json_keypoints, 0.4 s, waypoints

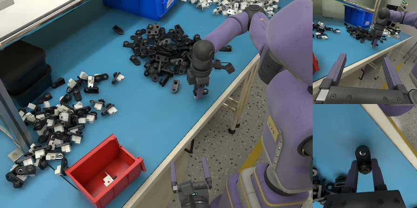R 237 -286 31, -1 0 -100, -11 99 0, 24. L 339 42 119, -3 -100 7, -99 4 13, 68. Camera 462 413 791, -7 -65 -75, -99 12 0
{"right": {"points": [237.6, -285.9, 151.1, 239.1, -307.6, 31.1, 234.1, -264.2, 31.1]}, "left": {"points": [343.4, 161.8, 110.2, 295.9, 44.0, 124.4, 383.0, 40.3, 112.7]}}

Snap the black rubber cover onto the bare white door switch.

{"right": {"points": [237.3, -286.0, 157.6, 237.4, -295.8, 37.5, 235.1, -275.7, 37.6]}, "left": {"points": [343.2, 161.0, 110.7, 295.7, 43.2, 124.8, 382.9, 39.5, 113.1]}}
